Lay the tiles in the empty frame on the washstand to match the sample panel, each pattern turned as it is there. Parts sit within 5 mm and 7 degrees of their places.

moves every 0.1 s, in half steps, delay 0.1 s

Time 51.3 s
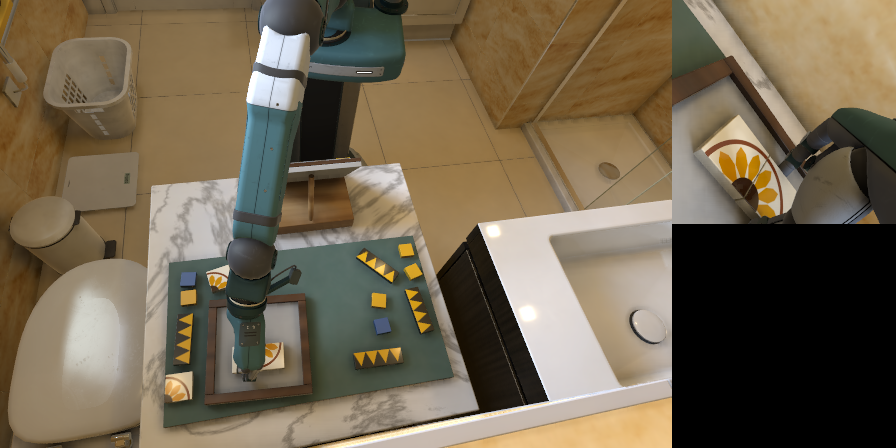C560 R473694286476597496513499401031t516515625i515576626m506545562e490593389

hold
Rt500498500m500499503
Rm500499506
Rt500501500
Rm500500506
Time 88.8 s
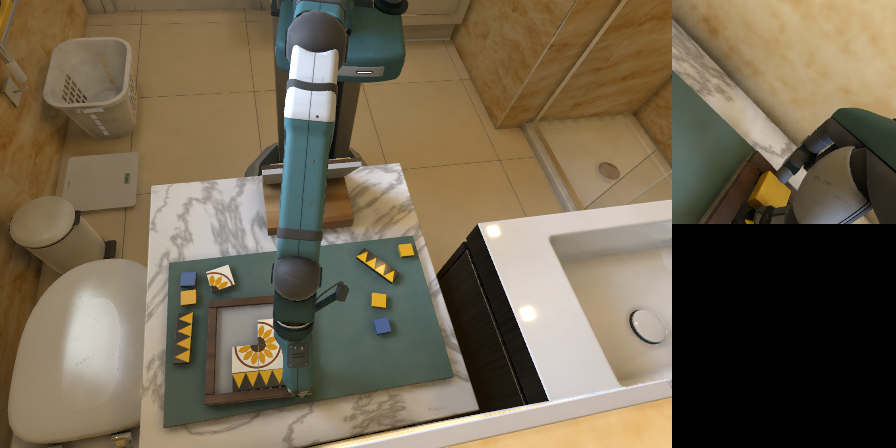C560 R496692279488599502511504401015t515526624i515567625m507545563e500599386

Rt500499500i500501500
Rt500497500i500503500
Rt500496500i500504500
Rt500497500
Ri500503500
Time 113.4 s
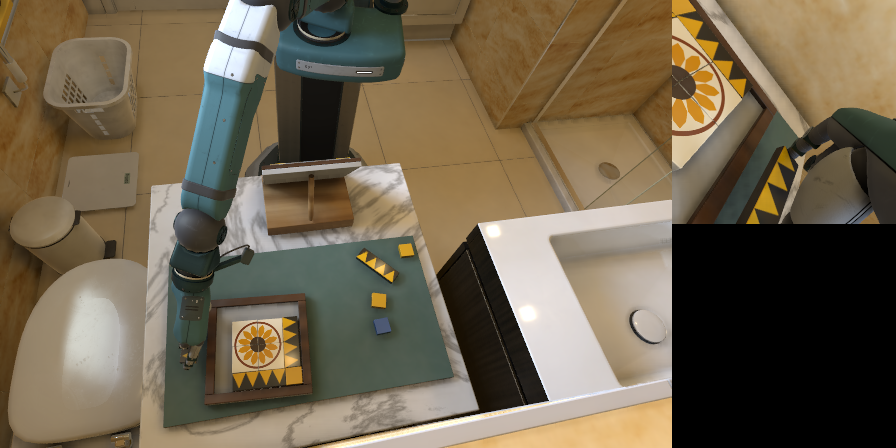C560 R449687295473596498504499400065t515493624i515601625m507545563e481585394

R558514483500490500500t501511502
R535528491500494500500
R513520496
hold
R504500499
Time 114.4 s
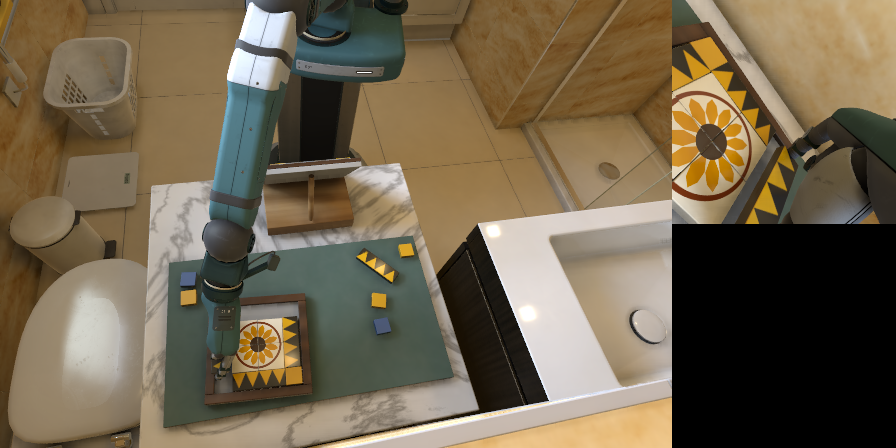C560 R462689291473596496511499401065t515493624i515601625m507545563e486587392

R503514501
R502510499
R504506501
hold
R502506499500500500500
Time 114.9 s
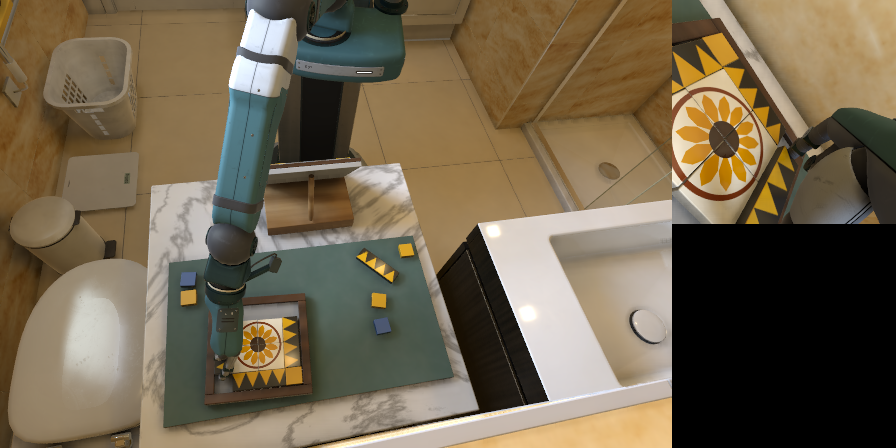C560 R463692292473596496512500401065t515493624i515601625m507545563e486589391

R500512500
R500512500
R500508500t501508502i500492502
Rt500503501i500497501
Rt500499500i500501500
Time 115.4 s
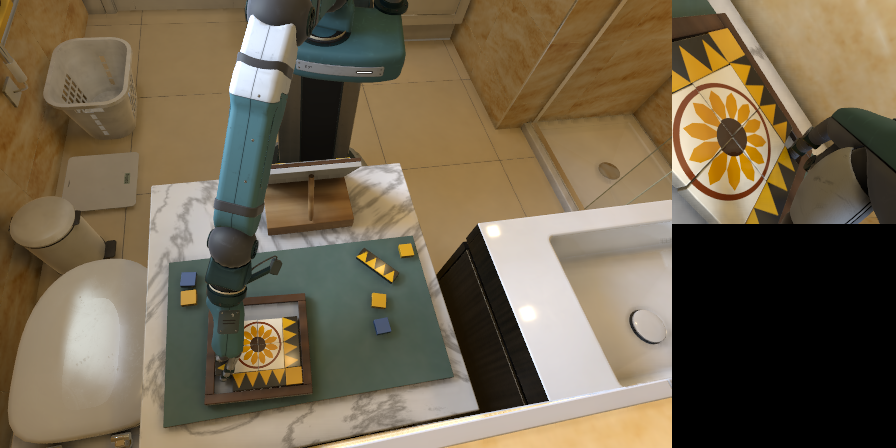C560 R463695291473596496512499401066t515492624i515601625m507545563e486590391

Rt500497499i500503499
Rt500496499i500504499
Rt500495499i500505499m500499505
Rt500497499i500503499m500499506
Ri501500500m500500506
Rt501501500m500500506
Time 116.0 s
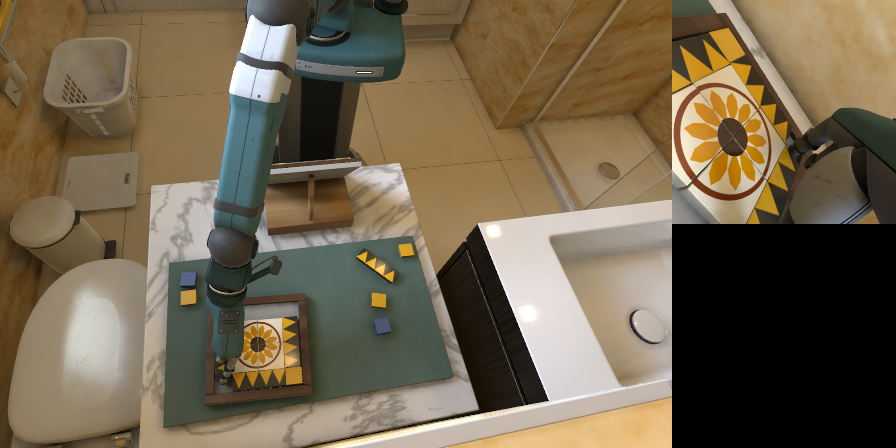C560 R463695292473596496512500401074t515486622i515605624m507544567e486590390

Rt500502501m500500505
Rm500499505
hold
hold
R500486500i500503499
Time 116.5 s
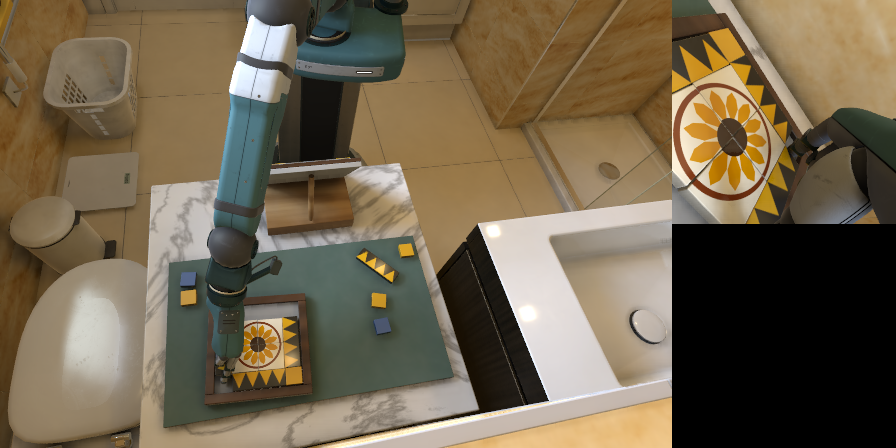C560 R463695291473596496512500401071t515488623i515604624m507543574e486590390

R503474501499502498500t500506501i499493501
R515470508501508491500t500512501i499487501
R532472513501514485500t500513501i500488501
R550476517501514483500t500513500i500488500
R567484524501510483500t500512500i500489500
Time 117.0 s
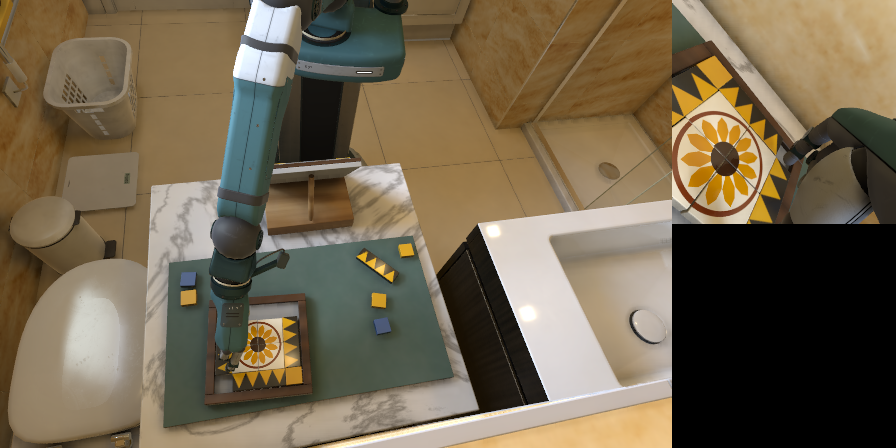C560 R468688293480598498505499400053t515500624i515592625m507543574e487585392

R574488526499506485500t500512500i500488500
R576492526500506487500t500513500i500489500
R576494528501504489500t500501500i500499500
R576496528501502489500t500504500i500496500m500500498
R576496528501502489500i500496500m499500500
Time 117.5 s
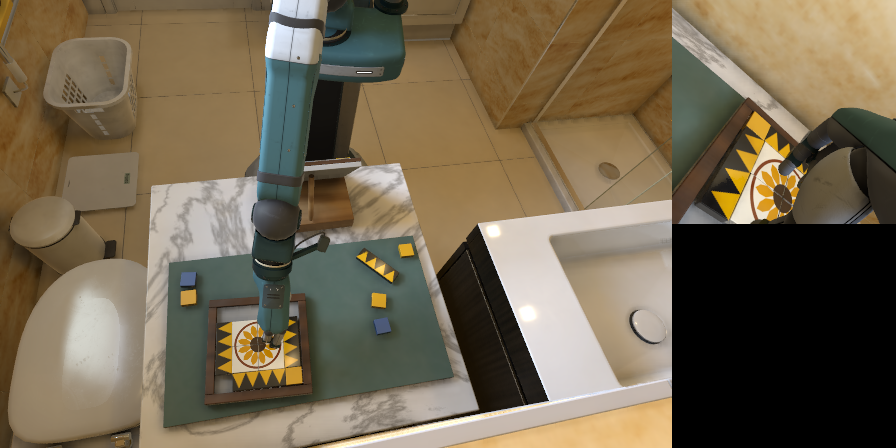C560 R488686301492600499499499400033t515514625i515579626m507543574e495576396

R578498527501500489500
R578500527501500489500t500504500m500500501
R578502527501500489500i500497500
R578500527501500489500t501507499i501493499m500500498
R578502527501500489500t500502500i500500499m500501500
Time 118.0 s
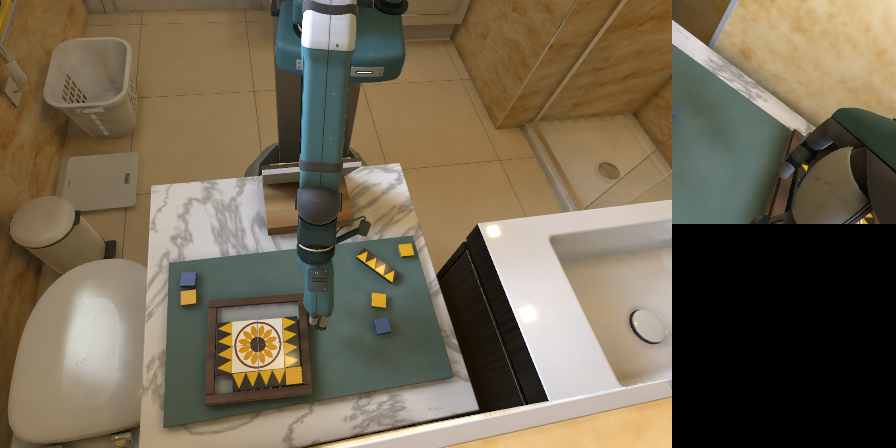C560 R509685309502600499498499400026t515518624i515574626m506543574e504570399

R578504527500502487500i500502500m500500501
R576506528500502487500
R574508528499504485500m500500501
R571510525499506485500
R554514518499510484500
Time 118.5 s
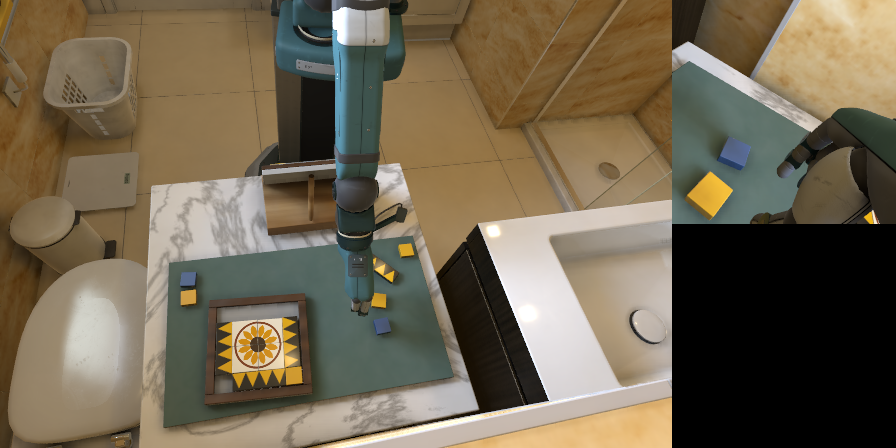C560 R530687316514599498495499400025t515520624i515574625m506543575e512568402

R538516513499512484500
R519510506499508490500
hold
R503500501
hold
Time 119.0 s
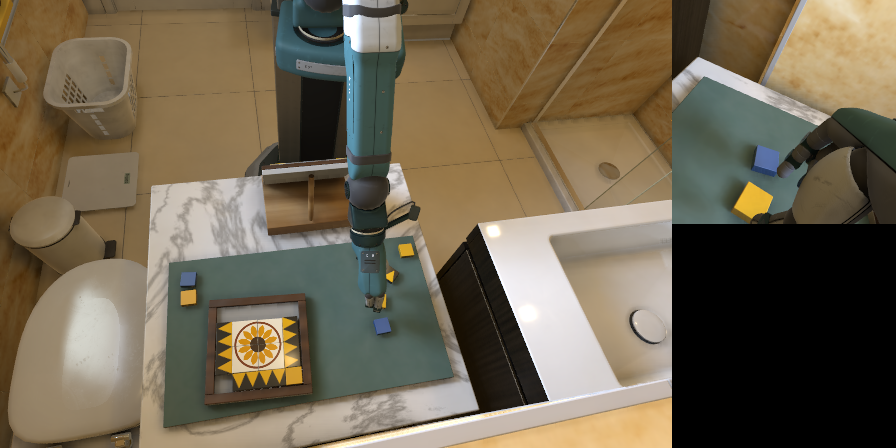C560 R537689318522597496489498401025t515520624i515574625m506544575e515569401

hold
hold
R504518499
R508534498500498500500
R508534498
R506526498
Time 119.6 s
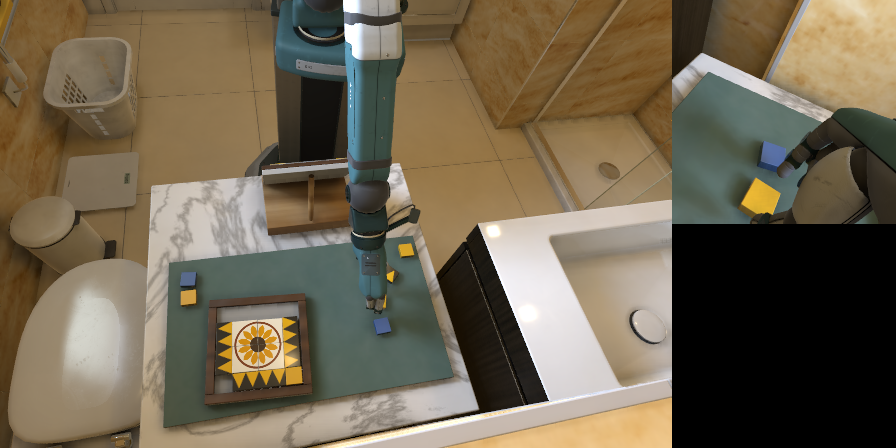C560 R538693318522597496489499401025t515520624i515574625m506544575e516571400

R503514501
hold
R500500500
Rt500505500i500495500
hold
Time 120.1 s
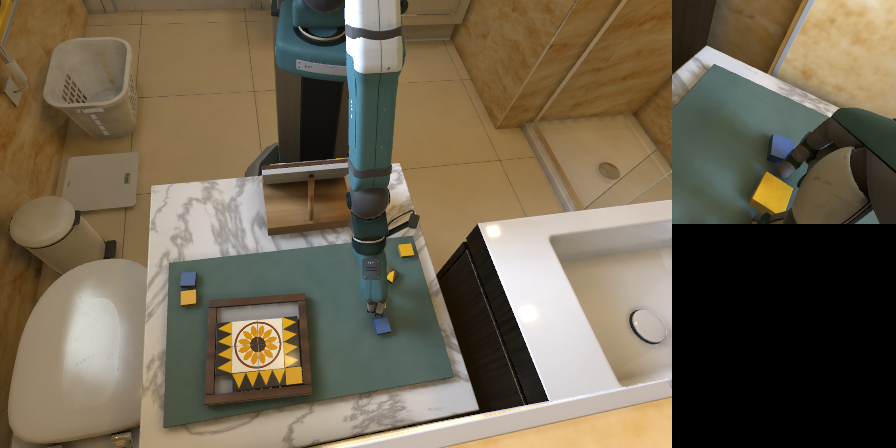C560 R539697318522597496490499401025t515520624i515574625m506544575e517574398

Rt500505500i500495500
Rt500505500i500495500
Rt500504500i500495500
Rt500504500i500495500
Rt500502499i500497499m500500499
Rt500506498i501493498m500500497
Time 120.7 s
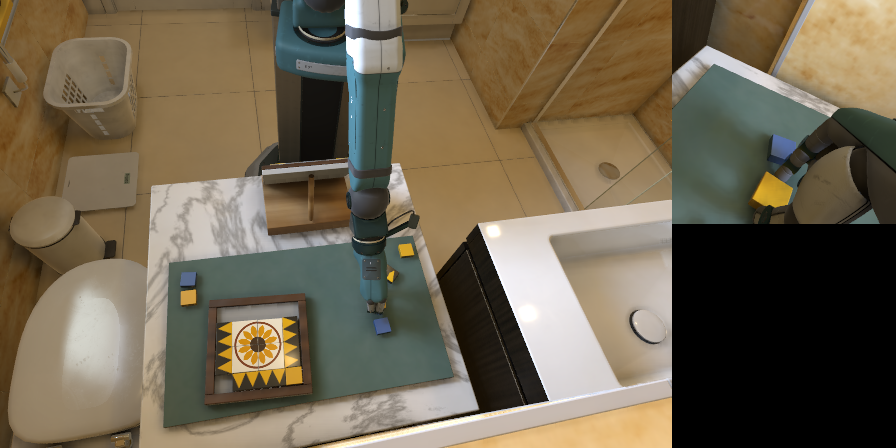C560 R539697318522597496490499401015t515526625i515568626m506544575e517574398

R500500500501498502500t500508498i501492498
R502500499501488510500m500500497
R506498498499478517500m500500497
R508498498499472521500m500500497
R508498498499470521500i501492498m500500497
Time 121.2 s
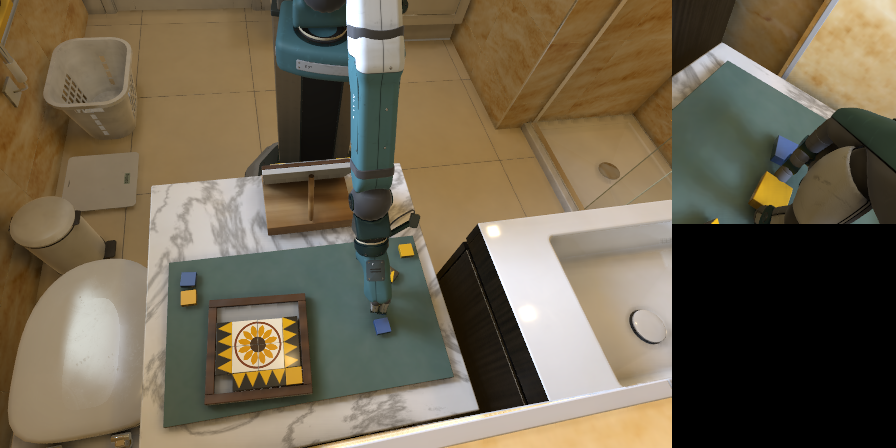C560 R539697318516599498499498400014t515527624i515567625m506544571e517574398

R510500497499472521500
R511500496498472520500m500500497
R510500497496472520500
R510502497494472519500
R508502499494472519500t501508498m500500497
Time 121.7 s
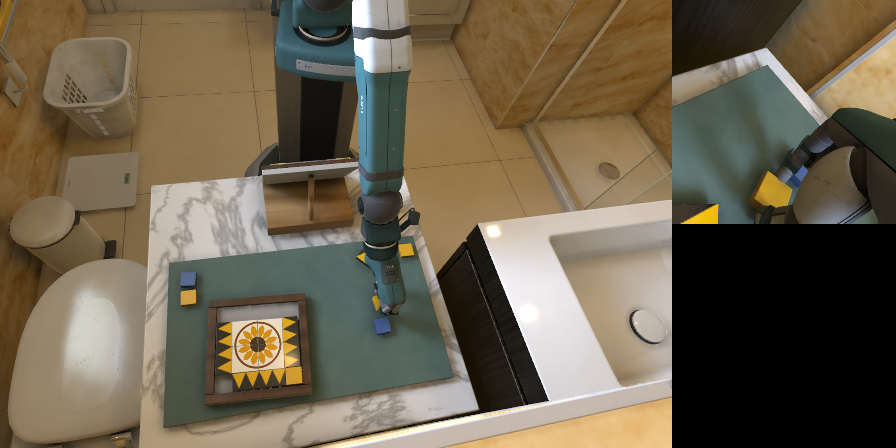C560 R541696317495600497529498404014t515526624i515567625m506544566e519575398

R508502499492472520500
R506500500492472520500
R505500503490472520500m500501498
R503500503487472519500
R503502503487474519500
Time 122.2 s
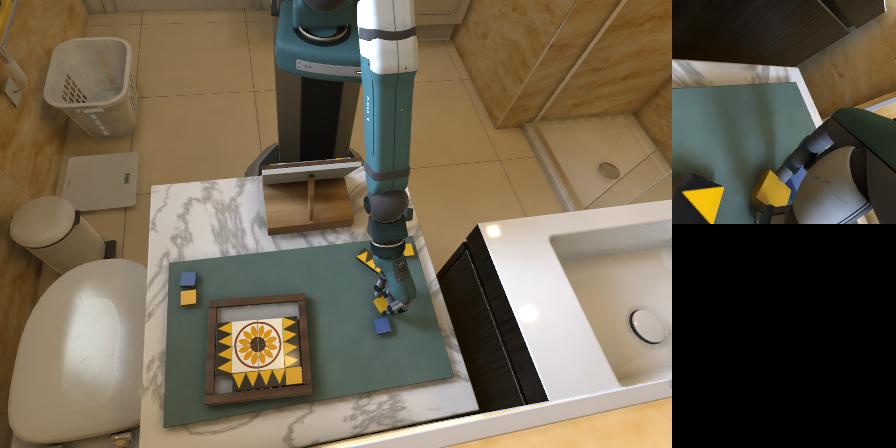C560 R542696316480597486552498414013t515527624i515567625m506544563e521575398

R503502503487474519500
R501502504485476518500
R502502506483476518500
R502502506484480516500
R501502502497496503500
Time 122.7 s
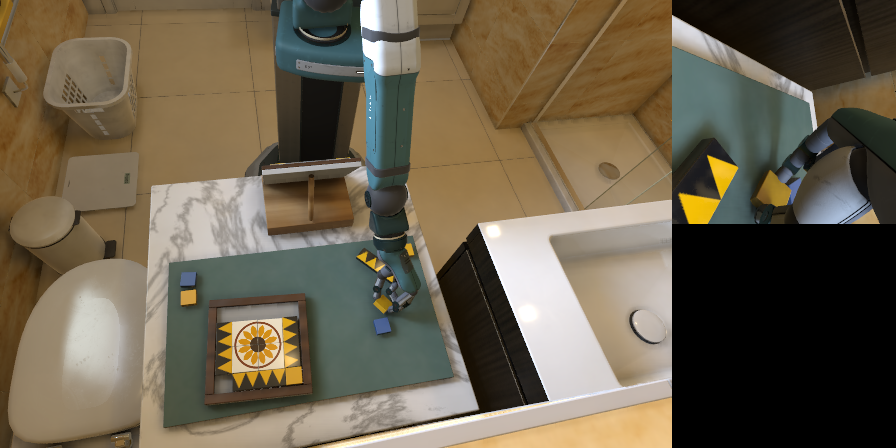C560 R542697317469588465573498431013t515528624i516566625m506545562e522575399

R499500496511514488500
R498500494517524482500
R496500495517526482500
R497498497515526480500
R497496497513526483500
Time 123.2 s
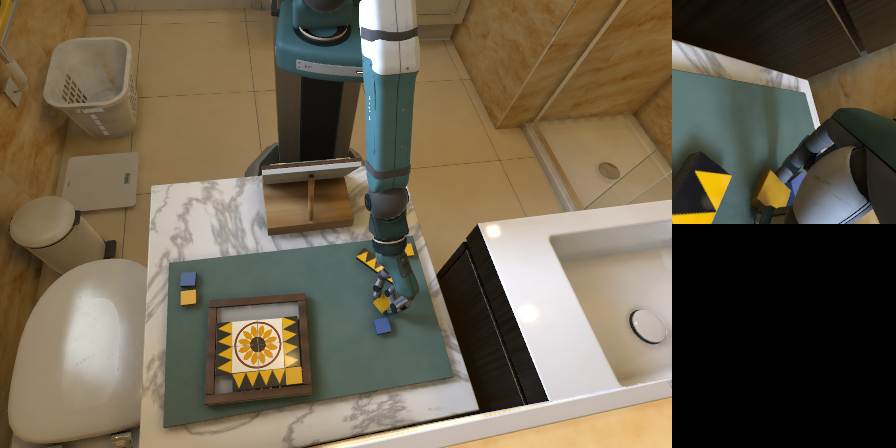C560 R542697317475594479561498421015t515526624i516566625m506545562e522575399

R497482497509516489500
R494464496
R472456484500506500500
R444458470500512500500
R423468458500514500500
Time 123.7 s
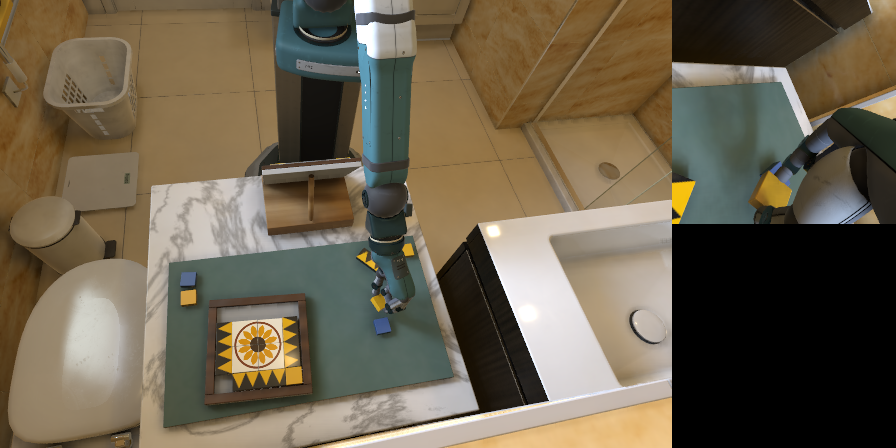C560 R539690315479597486551499414015t515526624i515567625m506545562e519571400

R414478455500516500500
R414486455500516500500
R414490455500516500500
R411492453498514501500
R409494454498514501500
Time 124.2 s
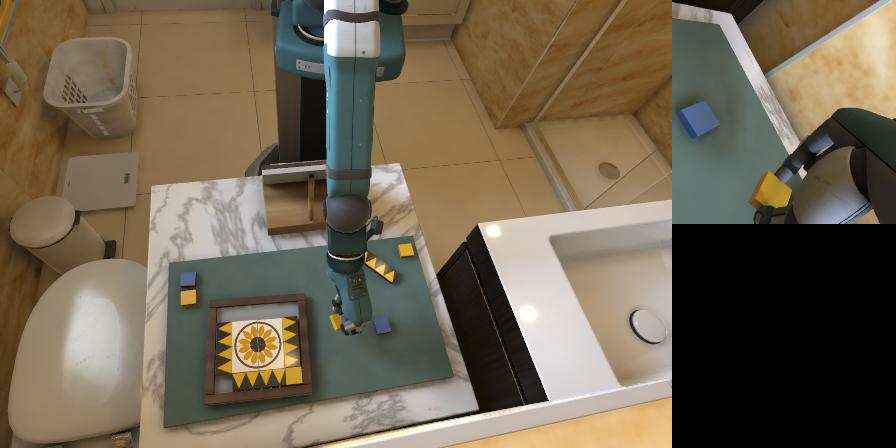C560 R515684302478597490537499407015t515526624i515567625m506545562e510572398

R409496454500514500500t502508499i500493499
R409498454500514500500
R411500453498514501500
R412502455498512501500
R412504455498512501500
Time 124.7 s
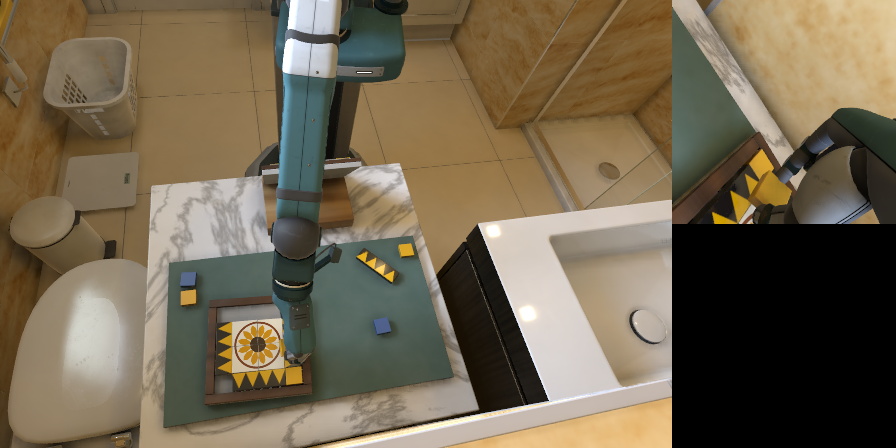C560 R491684289476597493524499403014t516527624i515567626m506545562e499581393

R412504455500512500500
R414508455500512500500
R419510459498510501500
R450508474498506501500
hold
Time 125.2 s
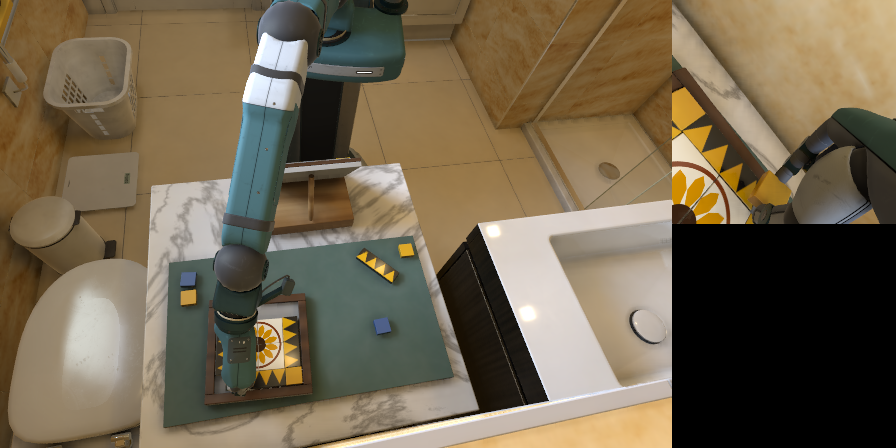C560 R469686278476597496513499401014t516527624i515567626m506545562e490597387

Rt499507498
hold
R496502499
R482510491498502501500
R470516485500504500500
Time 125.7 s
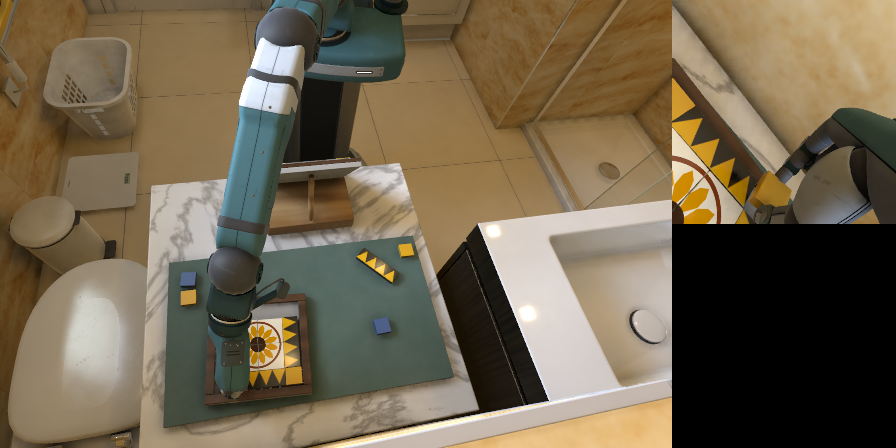C560 R468686277475597495513498401015t515527624i515567626m506545562e489599387

R477512488
R492504496
R500498500498500501500
hold
hold
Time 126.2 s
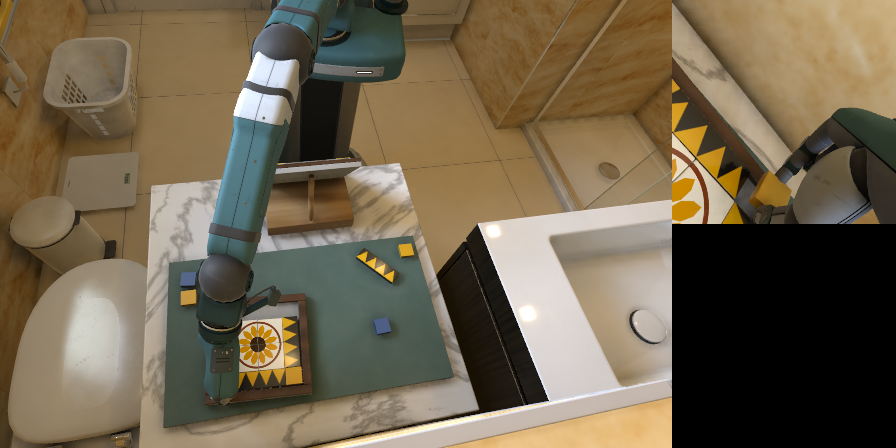C560 R464689275475597496511498401015t515527624i515567626m506545562e487605386

R504506501501496502500
R509512501499494504500
R507514502
R503510503
R504506505i502492498
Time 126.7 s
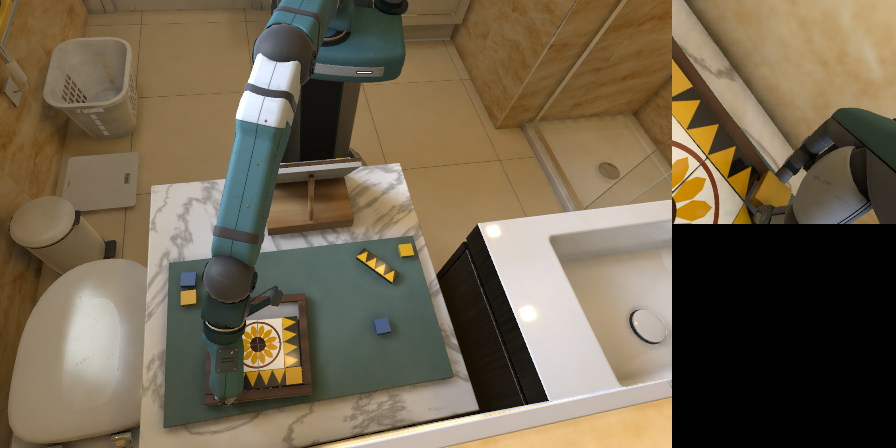C560 R465691275474596495514498401015t515527624i515567626m506545562e487605386

R503502503502500499500
R499502498512500498500
R498506494520500496500t500506499i501494498
R499504496514500498500t500502500i500498500
Rt500499500i499501500
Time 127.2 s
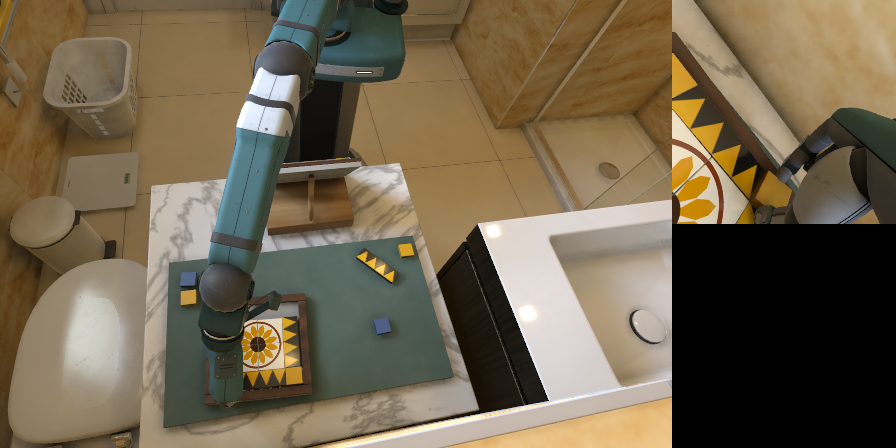C560 R465692275475597503514507401015t515526624i516567625m506545562e487612385

Rt500497500i499503500
Rt500496500i500504500
hold
hold
Ri500502500
hold
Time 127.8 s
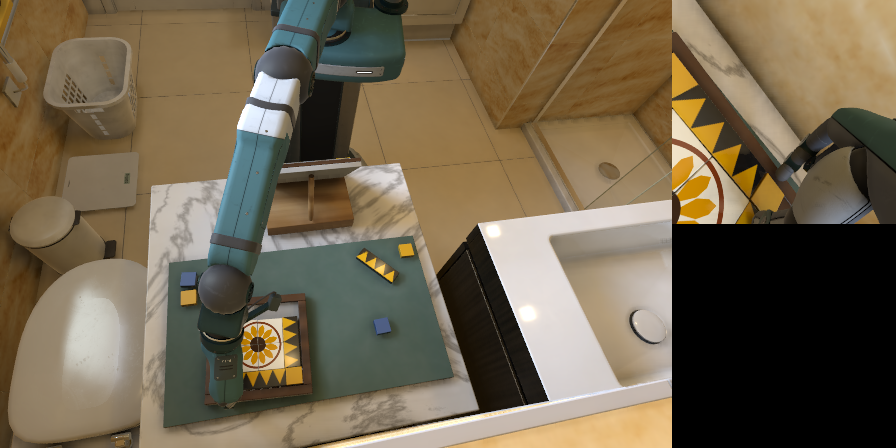C560 R465692275475597504514508401021t515522624i515572626m506545562e487614385

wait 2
R506488506502498499500
R518476515504494501500t500506500i500494500m500499512
R541472535505490503500t501512500i501488500
R562478553505486503500t501512500i501487500
R573484562503484503500t500501499i500497499
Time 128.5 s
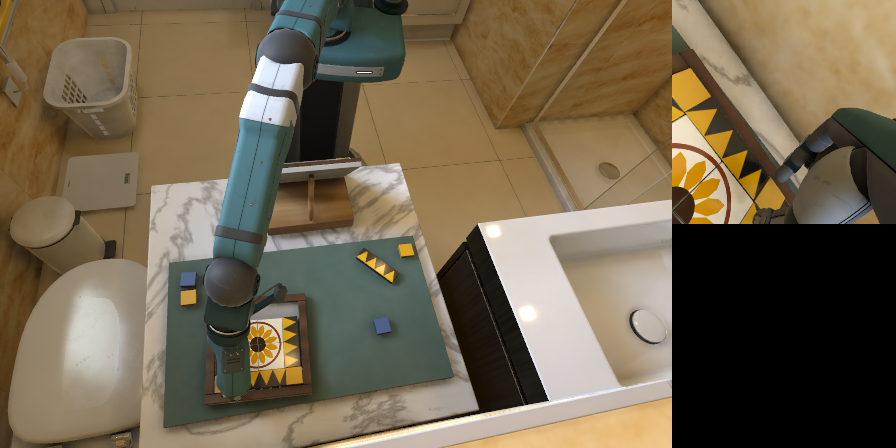C560 R470688279474596505518510402014t515526624i515568626m507543571e489604386

R576490564505484503500t500505498i500494498m500500499
R576494566505484503500t500503500i500497500m499500500
R576494566505484503500t500502501i500497501
R578496565505484503500t500501501i500498501m500500501
R580498564505484503500i500498500
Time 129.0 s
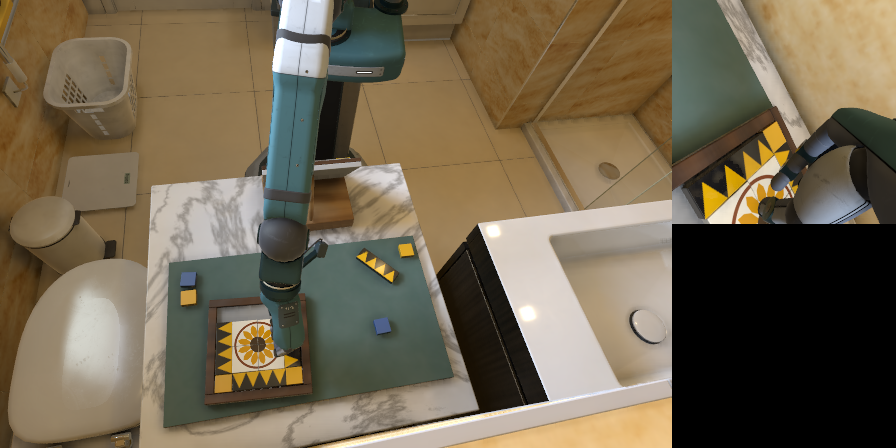C560 R489685297470595503532513406002t515534624i516559625m506544574e498580393

R580500564503482503500t500506498i501493498m500500499
R578500565503482503500t500502500i500500499m500500501
R578502565503482503500i500501500m500500501
R579502562503482503500m500500501
R580504564503480503500
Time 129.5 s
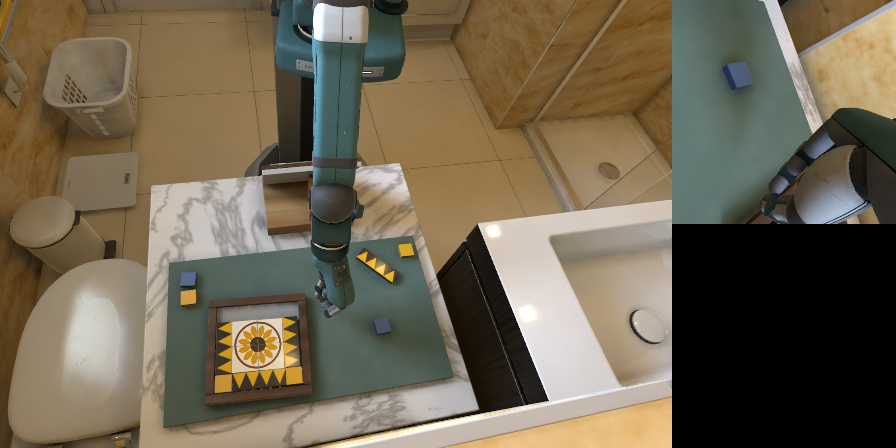C560 R510685315467595500548516414000t515536624i516556625m506544575e507568401

R578506565503480503500
R578506565503478503500
R578508565503476503500
R578512565503476503500
R576518564504474505500
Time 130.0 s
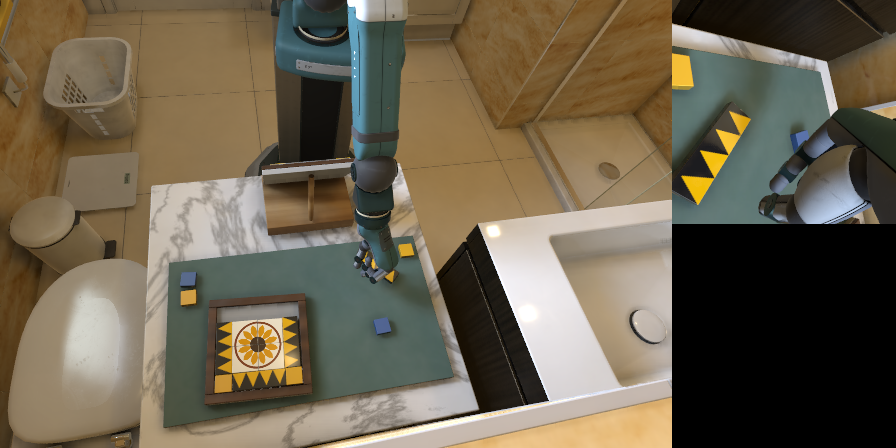C560 R531687332465593495564520426000t515536624i516557625m506544575e517562408

R560522550504476505500
R543522534502482506500
R525516519501490502500
hold
hold
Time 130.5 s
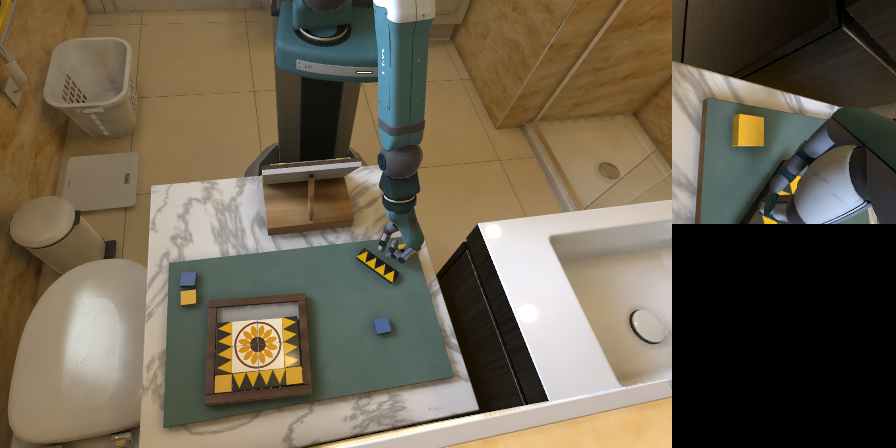C560 R543691343462592490575524439000t515536624i516557625m506544575e524562410

hold
hold
hold
R500512500
R500522500
R500524500
